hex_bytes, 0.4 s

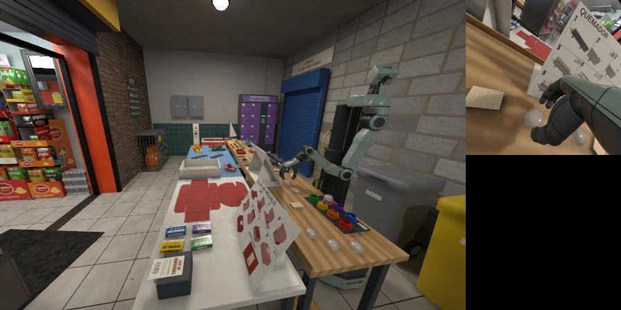R 453 515 1136, 0 100 0, -100 0 9, 57, tips 19 18 149, 31 94 150, 8 94 150, -13 49 79. Base. Camera 565, 1 28 96, 100 -2 0

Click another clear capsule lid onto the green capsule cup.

816825945800800800801800800800800800800800800800800800800800800800
